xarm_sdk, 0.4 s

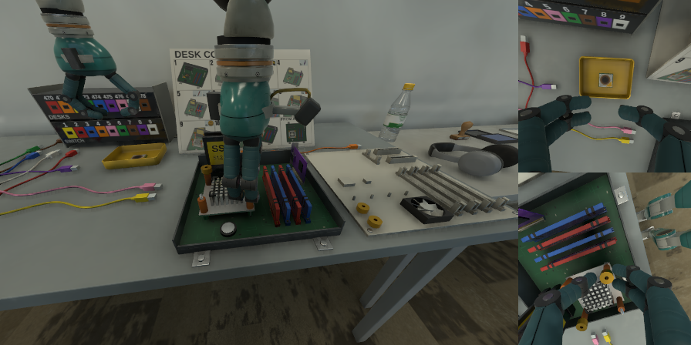R 412 -29 72, 1 0 -100, -95 32 -1, 21, tips 0 -20 145, 12 19 146, -12 18 146. L 647 263 125, 9 1 -100, 6 -100 -1, 33, tips 0 26 130, 12 -24 131, -12 -25 131. Base. Head -8 33. Camera 196 -13 235, 83 -12 -54, -14 -99 0
right.set_servo_cartesian([411.9, -28.5, 71.8, -179.3, 0.0, -108.5])
right.set_gripper_position(142)
right.move_thumb(0.0, -19.9, 145.0)
right.move_index(11.5, 18.5, 146.2)
right.move_middle(-11.5, 18.1, 146.3)
left.set_servo_cartesian([647.2, 263.4, 125.0, -179.5, -5.1, 3.5])
left.set_gripper_position(225)
left.move_thumb(0.0, 26.0, 130.1)
left.move_index(11.5, -24.5, 130.7)
left.move_middle(-11.5, -24.6, 130.9)
base.move(0.0, 0.0, 0.0)
head.move(-8.1, 32.9)

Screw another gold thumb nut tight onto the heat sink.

right.set_servo_cartesian([411.8, -26.6, 71.5, -179.3, -0.4, -58.1])
right.set_gripper_position(143)
right.move_thumb(0.0, -20.1, 145.2)
right.move_index(11.5, 19.3, 146.1)
right.move_middle(-11.5, 18.0, 146.3)
left.set_servo_cartesian([647.4, 263.4, 125.5, -179.4, -5.1, 3.6])
left.set_gripper_position(224)
left.move_thumb(0.0, 26.3, 130.1)
left.move_index(11.5, -24.1, 130.8)
left.move_middle(-11.5, -24.1, 130.8)
base.move(0.0, -0.2, 0.0)
